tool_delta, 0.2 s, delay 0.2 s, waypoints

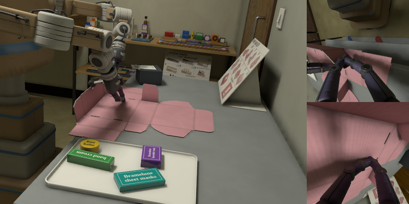R -84 424 1153, 29 85 43, 1 -45 89, 0, tips 0 26 137, 0 33 156. L -143 392 1331, -7 88 -46, 13 47 87, 0, tips 0 -26 137, 0 -33 156. Base. Camera 1212, 3 33 94, 100 -10 0

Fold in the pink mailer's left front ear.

R503493508505501499500t500505496i500470494 L474449514500505497500t500494494i500512500 B500500500
